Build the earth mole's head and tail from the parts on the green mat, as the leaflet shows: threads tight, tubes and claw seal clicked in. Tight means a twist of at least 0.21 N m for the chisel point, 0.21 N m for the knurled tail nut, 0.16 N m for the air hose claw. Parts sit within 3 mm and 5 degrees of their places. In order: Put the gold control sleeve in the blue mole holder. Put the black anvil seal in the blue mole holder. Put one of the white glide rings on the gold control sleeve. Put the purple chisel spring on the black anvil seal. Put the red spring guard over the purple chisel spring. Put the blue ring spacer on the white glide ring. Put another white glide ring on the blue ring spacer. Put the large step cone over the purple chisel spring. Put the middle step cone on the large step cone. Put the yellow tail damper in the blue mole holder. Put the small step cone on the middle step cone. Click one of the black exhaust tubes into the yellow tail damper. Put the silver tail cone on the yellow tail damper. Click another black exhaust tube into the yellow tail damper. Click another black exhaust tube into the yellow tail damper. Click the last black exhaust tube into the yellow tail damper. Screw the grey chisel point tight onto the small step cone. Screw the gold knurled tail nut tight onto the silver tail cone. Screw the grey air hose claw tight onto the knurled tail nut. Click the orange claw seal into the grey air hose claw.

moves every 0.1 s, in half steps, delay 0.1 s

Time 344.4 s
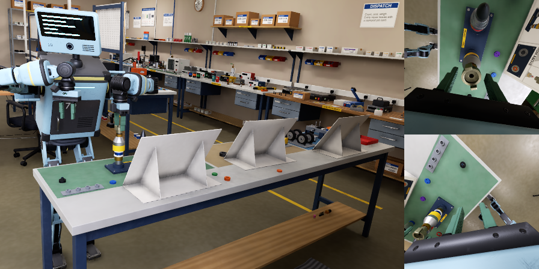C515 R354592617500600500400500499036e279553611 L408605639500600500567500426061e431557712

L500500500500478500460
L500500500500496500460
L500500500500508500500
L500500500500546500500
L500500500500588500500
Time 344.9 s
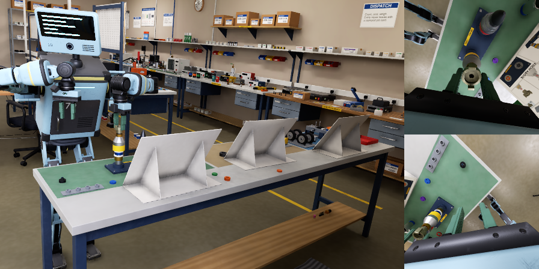C515 R354592617500600500400500499036e279553611 L408605639500600500575500434041e431557712

L500500500500606500500
L500500500500608500500
L500500500500610500500
L500500500500612500500
L500500500500610500500
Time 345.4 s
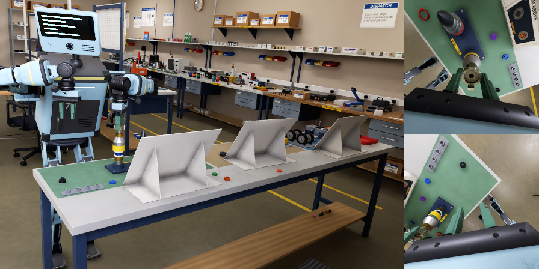C515 R354592617500600500400500499036e279553611 L408605639500600500485500401041e431558712

L500500500500610500500
L500500500500612500500
L501500502500610500500
L501502502500608500500
L501502502500610500500
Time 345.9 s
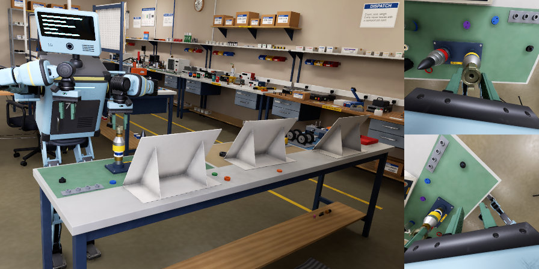C515 R354592617500600500400500499036e279553611 L408605639500600500407500463041e431560712

L501502502500610500500e502494503
L501502502500612500500
L501502502500610500500
L501502502500610500500
L501502502500610500500
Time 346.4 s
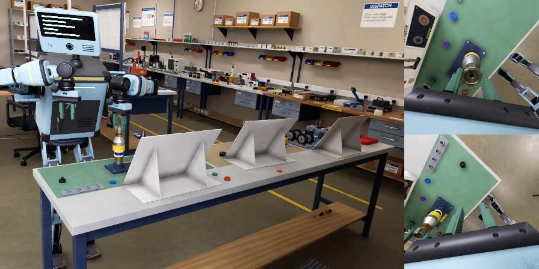C515 R354592617500600500400500499036e279553611 L408605639500600500421500562041e431559712

L501502502500608500500
L501502502500610500500
L501502502500610500500
L501502502500610500500
L501502502500610500500
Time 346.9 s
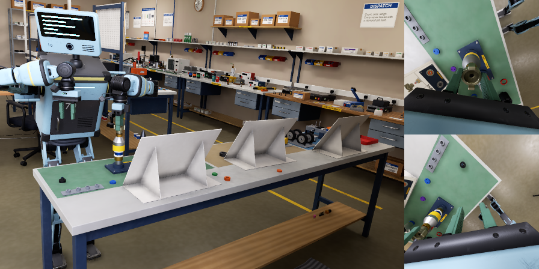C515 R354592617500600500400500499036e279553611 L408605639500600500514500599041e431561712

L500502500500610500500
L500502500500610500500
L500502500500610500500
L501502502500610500500
L501502502500610500500
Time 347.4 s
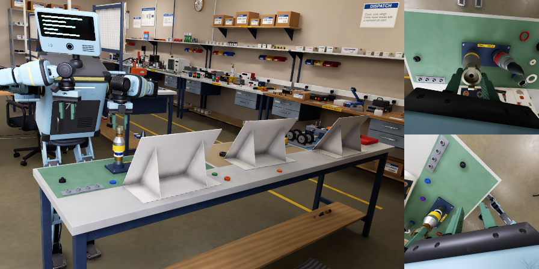C515 R354592617500600500400500499036e279553611 L408605639500600500596500528041e431562711

L500502500500602500500
L500502500500564500500
L500500500500524500500
hold
hold
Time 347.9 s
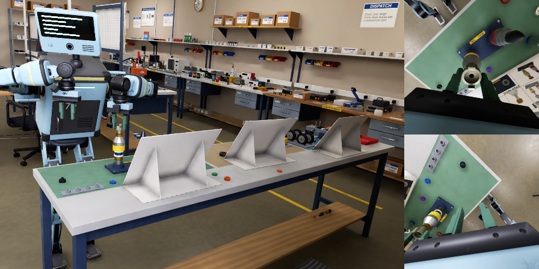C515 R354592617500600500400500499036e279553611 L408605639500600500598500479041e431562711

L500500500500500500521
hold
hold
hold
L500500500500492500500
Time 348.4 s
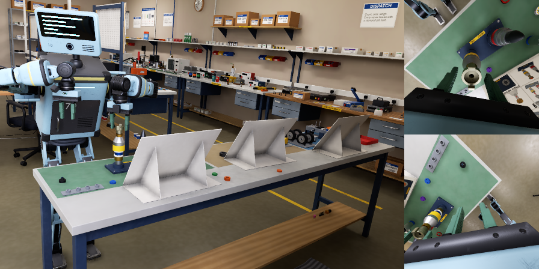C515 R354592617500600500400500499036e279553611 L408605639500600500598500479062e431562711

L500500500500454500500
L500500500500412500500e501492502
L500500500500392500500
L501500502500390500500
L502500499500390500500
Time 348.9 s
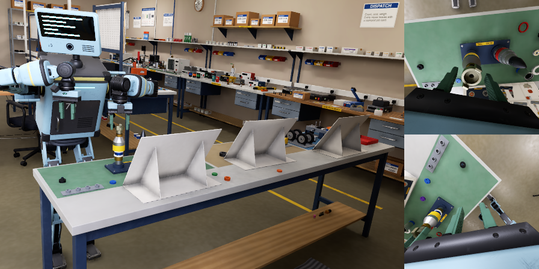C515 R354592617500600500400500499036e279553611 L408605639500600500585500552062e431561712

L502500499500390500500
L500500500500392500500
L500500500500390500500
L500500500500390500500
L500500500500388500500
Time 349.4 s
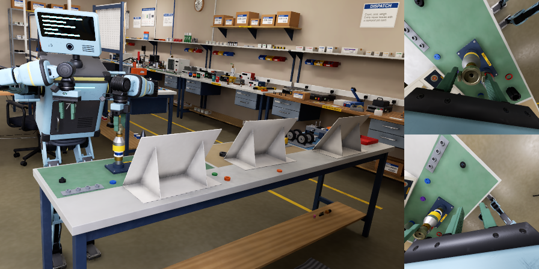C515 R354592617500600500400500499036e279553611 L409606639500600500498500600062e431561712

L500500500500388500500
L500500500500390500500
L500500500500392500500
L500500500500392500500
L500500500500390500500
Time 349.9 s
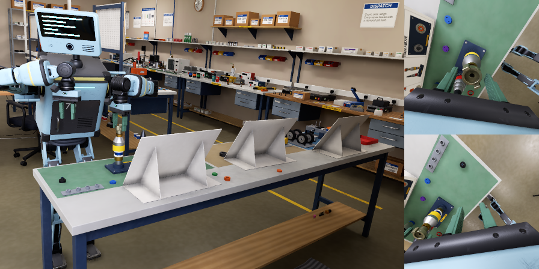C515 R354592617500600500400500499036e279553611 L409605639500600500418500557062e431561712

L500500500500390500500
L500500500500390500500
L500502500500398500460e499490498
L500502500500436500460
L498500501500476500460
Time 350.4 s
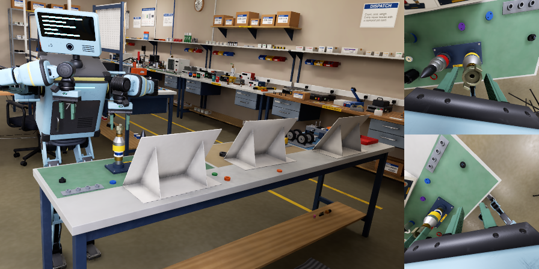C515 R354592617500600500400500499036e279553611 L409606639500600500407500464053e431559712

L500498500500498500460
L500498500500502500490
L500498500500500500490
L500498500500508500490
L501498502500546500500
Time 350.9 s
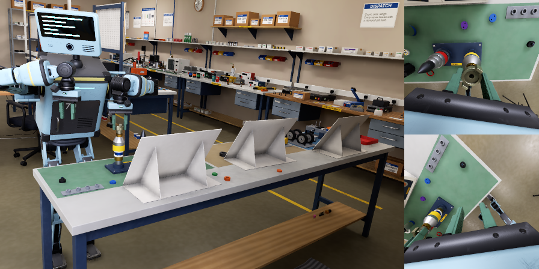C515 R354592617500600500400500499036e279553611 L408606639500600500407500462041e431559712

L501498502500588500500
L501498502500608500500
L500498500500610500500
L500498500500610500500
L501498502500612500500
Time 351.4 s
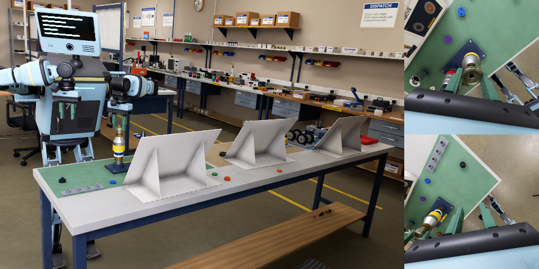C515 R354592617500600500400500499036e279553611 L408606639500600500410500544041e431560712

L501498502500612500500
L501498502500610500500
L500498500500610500500
L500498500500612500500
L500498500498610501500
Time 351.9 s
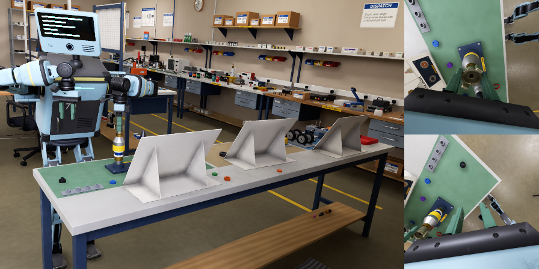C515 R354592617500600500400500499036e279553611 L408606639500600500503500600041e431561711

L501498502498610501500e503494505
L501498502498610501500
L500498500500610500500
L500498500500610500500
L500498500498610501500
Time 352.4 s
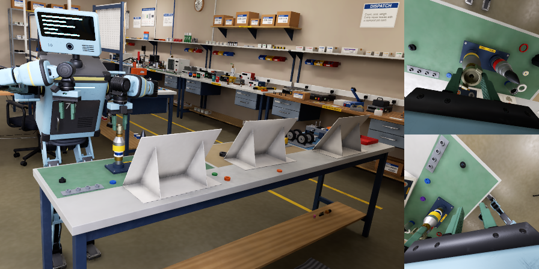C515 R354592617500600500400500499036e279553611 L408606639500600500582500557041e431561711

L500498500498610501500
L500498500498604501500
L500498500500564500500
L500498500500524500500
hold
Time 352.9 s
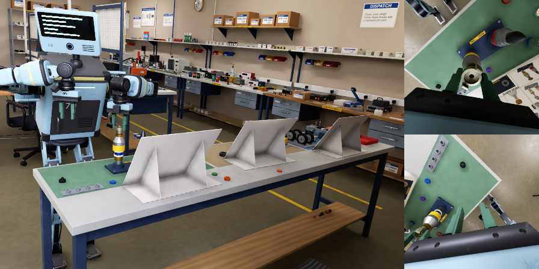C515 R354592617500600500400500499036e279553611 L408606639500600500598500480041e431562711

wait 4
L503496501
hold
hold
hold
L503496501500500500520
hold
L500498500
hold
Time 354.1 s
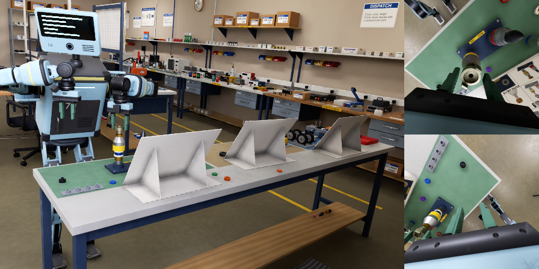C515 R354592617500600500400500499036e279553611 L409605639500600500598500479061e431561712

L500502500500474500500
L500502500500430500500
L500500500500400500500
L500500500500392500500
L500500500500390500500
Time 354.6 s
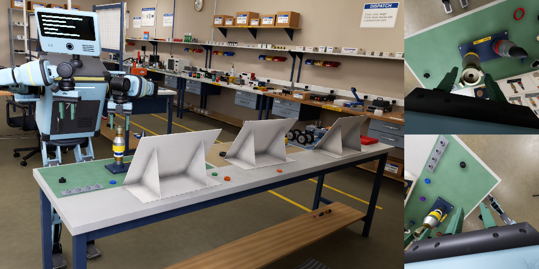C515 R354592617500600500400500499036e279553611 L409606639500600500597500523061e431562712

L500500500500390500500
L500500500500390500500
L500500500500390500500
L500500500500390500500e501492502
L500500500500390500500
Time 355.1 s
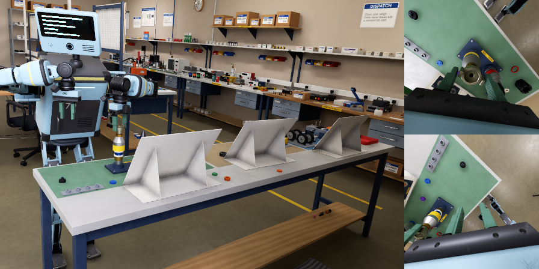C515 R354592617500600500400500499036e279553611 L409606639500600500529500596061e431561711

L500500500500388500500
L500500500500388500500
L500500500500390500500
L500500500500392500500
L500500500500392500500
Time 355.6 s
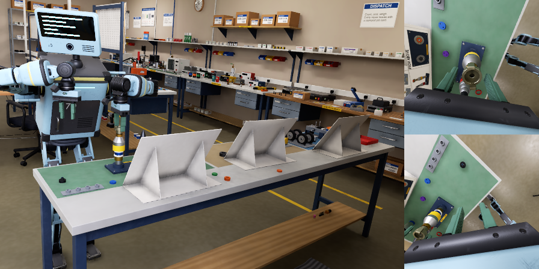C515 R354592617500600500400500499036e279553611 L409606639500600500431500573061e431560712

L500500500500390500500
L500500500500390500500
L500500500500390500500
L500500500500390500500
L500500500500390500500
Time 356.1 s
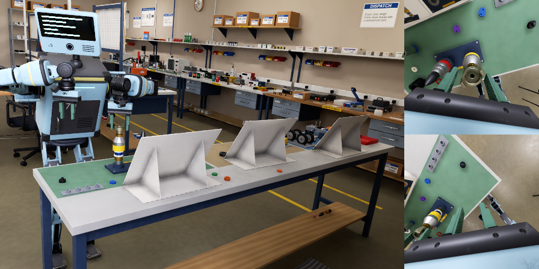C515 R354592617500600500400500499036e279553611 L409606639500600500402500478061e431560712

L500500500502388499500
L500500500502388499500
L500500500500390500500
L500500500500390500500e500492500
L500500500500390500500
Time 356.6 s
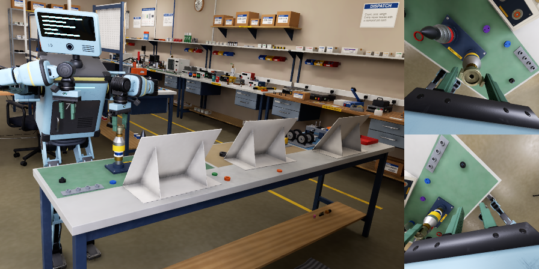C515 R354592617500600500400500499036e279553611 L409606639500600500470500405061e431560712

L500500500500390500500
L500500500500388500500
L500500500500388500500
L500500500500416500460
L500500500500460500460
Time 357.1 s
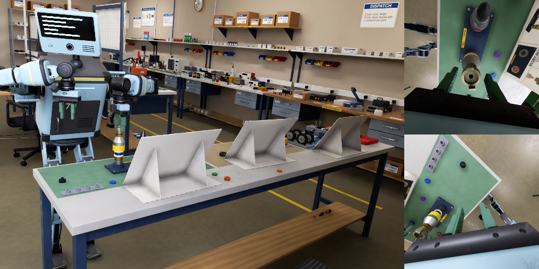C515 R354592617500600500400500499036e279553611 L409606639500600500568500427061e431558712

L500500500500490500460
L502500499500500500460
L502500499500502500490
L502500499500500500490
L502500499500524500490
L502500499500568500500
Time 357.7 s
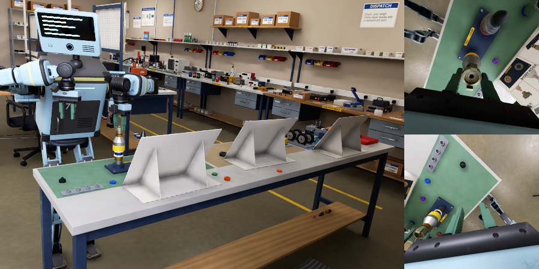C515 R354592617500600500400500499036e279553611 L408606639500600500579500438042e431558712

L502500499500600500500
L502500499500608500500
L502500499500608500500
L500500500500606500500
L500500500500608500500e499496503
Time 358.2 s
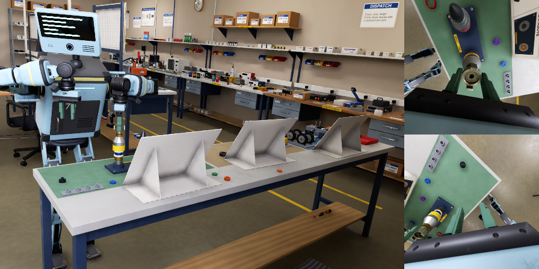C515 R354592617500600500400500499036e279553611 L409606639500600500497500400042e431559712

L500500500500608500500
L501500502500610500500
L501500502500610500500
L501500502500608500500
L501500502500608500500
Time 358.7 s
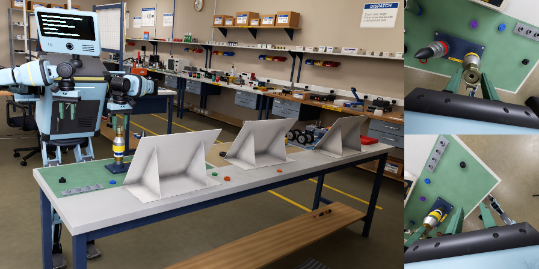C515 R354592617500600500400500499036e279553611 L408606639500600500413500450042e431560712

L501500502500608500500
L501500502500608500500
L501500502498608501500
L503500501498610501500
L503500501500586500500
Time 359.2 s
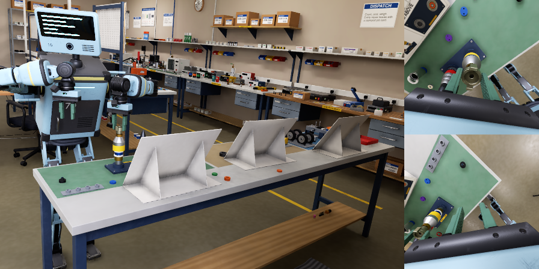C515 R354592617500600500400500499036e279553611 L408606639500600500412501548041e431561712

L503500501501540502490
L503500501501512502490
L502500499500504500490
L502500499500502500490
hold
hold
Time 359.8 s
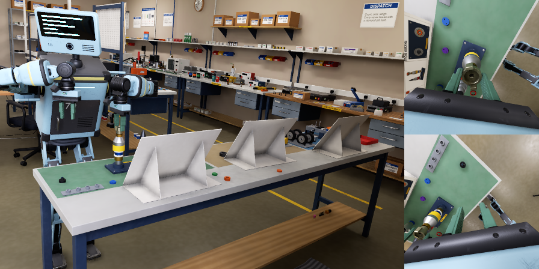C515 R354592617500600500400500499036e279553611 L408606639500600500429500570041e431561712

L502500499500502500520
hold
hold
hold
L498500501
hold
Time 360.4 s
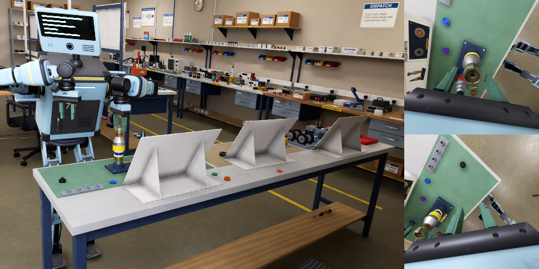C515 R354592617500600500400500499036e279553611 L409606639500600500429500571061e431561712

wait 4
L500502500
hold
hold
hold
L500476500
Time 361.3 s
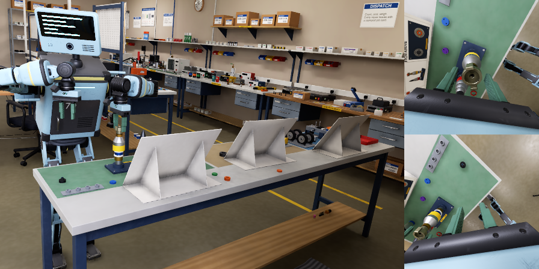C515 R354592617500600500400500499036e279553611 L409606639500600500430500571061e431561712

L503450501498498501494
L518434508494490506500
L539434517490478510500
L569454525481464515500
L591480532474454519500
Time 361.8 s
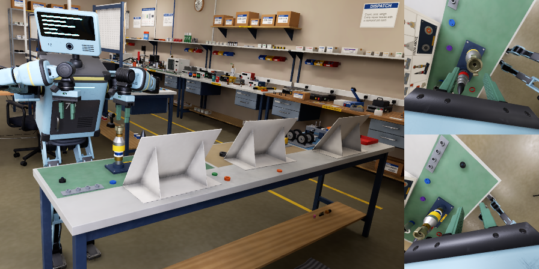C515 R354592617500600500400500499036e279553611 L415592641495600493421500562055e437556720

L602494535470450517500
L604498534468450513500e554522605
L603502532467450511500e545522608
L603508532466450510500
L603522532466450505500
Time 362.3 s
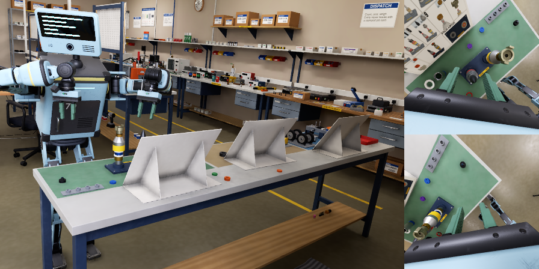C515 R354592617500600500400500499036e279554611 L440591650492593465403500524055e449561743

L598544532469454501500
L588562526474460499500
L577576523477464497500
L562590520480470497500
L549594518485478497500
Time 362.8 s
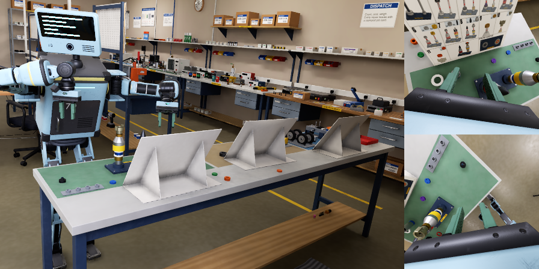C515 R354592617500600500400500499036e279553611 L465604658511580441402500482055e453572766

L537582513489484497500
L527558508491488496500
L514530504
hold
hold
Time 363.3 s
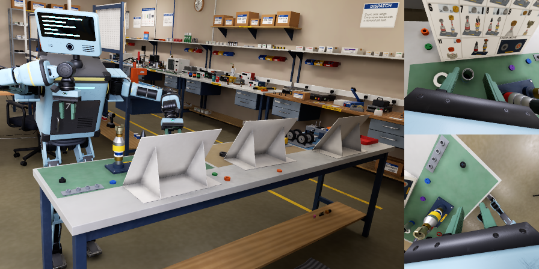C515 R354592617500600500400500499036e279553611 L474622661521573435405500469055e452580773

hold
B502502500
B506506500
B511512500
B517518500
B522523499
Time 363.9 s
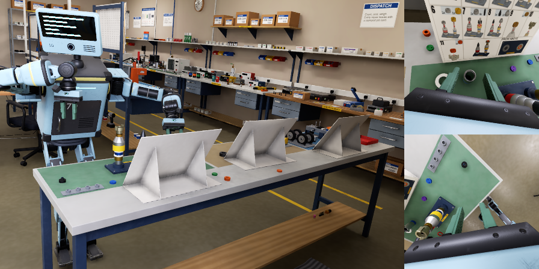C515 R358592616500600500400500499036e286553610 L478622661521573435405500469055e458580772

B526527499
B530530499
B532533500
B533535500
B534535499
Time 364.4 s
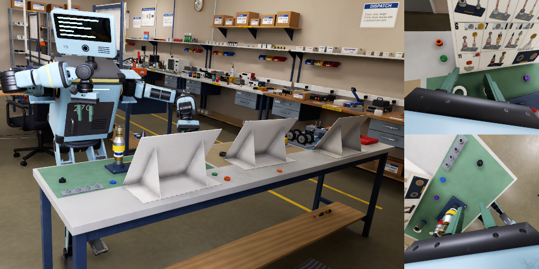C515 R378592614500600500400500499036e303553608 L498622658521573435405500469055e476580769

B533534499
B531532499
B528529500
B524524500
B519520500
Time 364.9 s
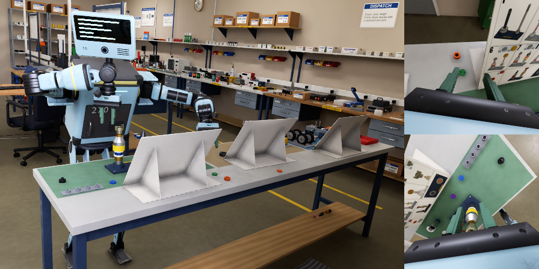C515 R405592610500600500400500499036e332553604 L525622654521573435405500470055e505580765

B514515499
B509509499
hold
hold
hold
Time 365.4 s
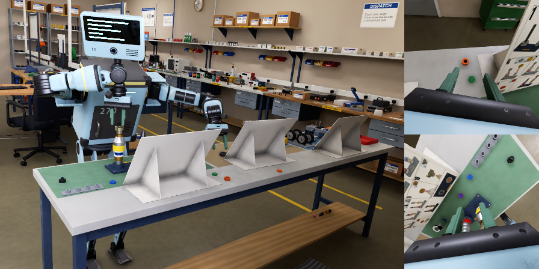C515 R413592609500600500400500499036e338553603 L533622652520573435405500470055e511580764

hold
hold
hold
hold
hold
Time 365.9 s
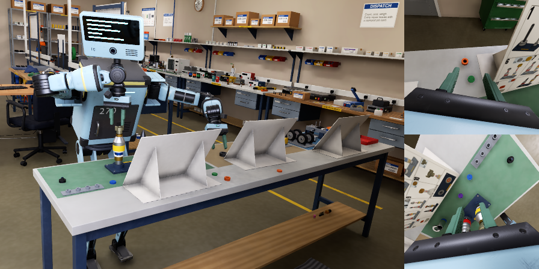C515 R412592609500600500400500499036e337553603 L532622652521573435405500470055e511580764

L509514488
L524532473
L536550457
L541558447500498500500
L538552453
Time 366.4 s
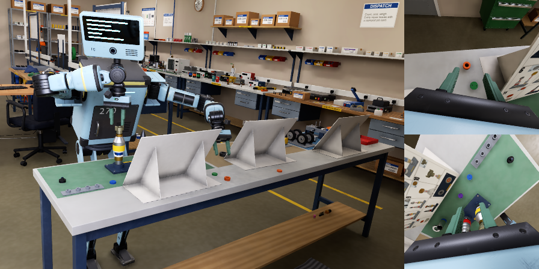C515 R412592609500600500400500499036e337553603 L538630646520573435405500470055e511583758

L529538466
L515518482
hold
hold
hold
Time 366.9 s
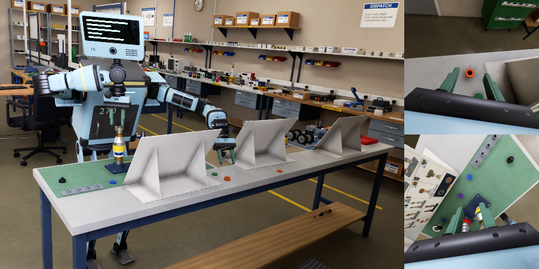C515 R412592609500600500400500499036e337553603 L543637639521573435405500469055e509587747

L502520492
L505540484
L504556479
L507558475
L507554480
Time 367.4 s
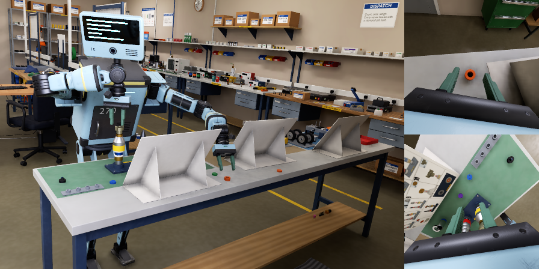C515 R412592609500600500400500499036e337553603 L544646636521573435405500469055e507591743

L506540485
L502522492
L501508497
hold
hold
hold
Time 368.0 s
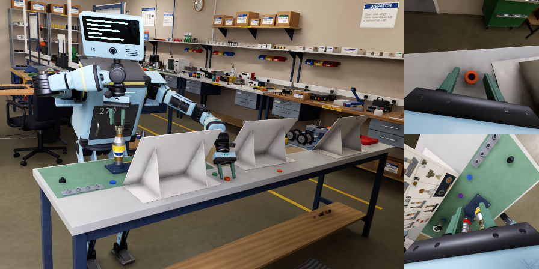C515 R412592609500600500400500499036e337553603 L545654633521573435405500469055e504595737

hold
L499498498
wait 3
L500500500500500500460
L500500500500500500460
L500500500500500500460
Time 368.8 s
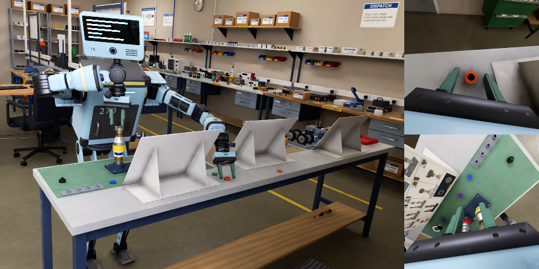C515 R412592609500600500400500499036e337553603 L545654633521573435405500469050e504595737

L500500500500500500464
hold
hold
L498488501
L496468505
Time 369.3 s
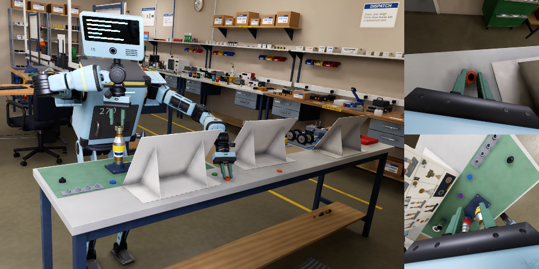C515 R412592609500600500400500499036e337553603 L545654633521573435405500469024e505595737

L490442515e518466531
L479422528
L472410536
L468408541
L466406542
